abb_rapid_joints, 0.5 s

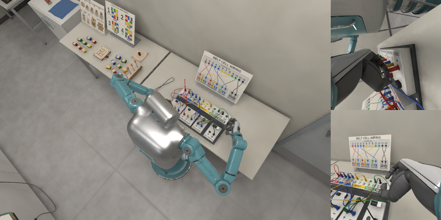R joints -30 61 53 131 98 -60 38, 376 -323 1061, 6 71 -70, 100 -9 0, 9, tips 17 30 106, 18 64 108, 7 44 75. L joints 80 78 -118 139 85 -5 -101, 323 143 895, 69 -40 -61, 50 86 0, 0, tips 18 -37 106, 19 -54 107, 6 -44 65. Torso joints 299. Base. Camera -136 -397 2387, 23 34 -91, 62 -77 -13
T_ROB_R: MoveAbsJ [-30.4,60.9,52.6,131.3,98.3,-59.8,37.7], vmax, fine, tool0;
T_ROB_R: g_MoveTo 8.7;
T_ROB_R: Set_thumb [17.4,29.9,106.3];
T_ROB_R: Set_index [17.7,63.7,107.7];
T_ROB_R: Set_middle [6.6,43.5,74.5];
T_ROB_L: MoveAbsJ [80.0,78.1,-117.7,138.7,85.5,-5.1,-101.3], vmax, fine, tool0;
T_ROB_L: g_MoveTo 0.0;
T_ROB_L: Set_thumb [18.0,-37.0,105.6];
T_ROB_L: Set_index [18.8,-54.3,107.5];
T_ROB_L: Set_middle [6.3,-44.5,64.9];
Set_torso [298.6];
Set_base [0.0,0.0,0.0];

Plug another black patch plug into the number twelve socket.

T_ROB_R: MoveAbsJ [-30.4,60.9,52.4,131.2,98.3,-59.7,37.7], vmax, fine, tool0;
T_ROB_R: g_MoveTo 8.6;
T_ROB_R: Set_thumb [17.4,29.8,106.4];
T_ROB_R: Set_middle [6.6,43.6,74.7];
T_ROB_L: MoveAbsJ [80.8,83.7,-113.6,143.7,89.5,-9.9,-102.9], vmax, fine, tool0;
T_ROB_L: g_MoveTo 11.1;
T_ROB_L: Set_thumb [17.9,-29.1,106.3];
T_ROB_L: Set_index [17.8,-66.3,107.5];
T_ROB_L: Set_middle [6.3,-43.5,73.9];
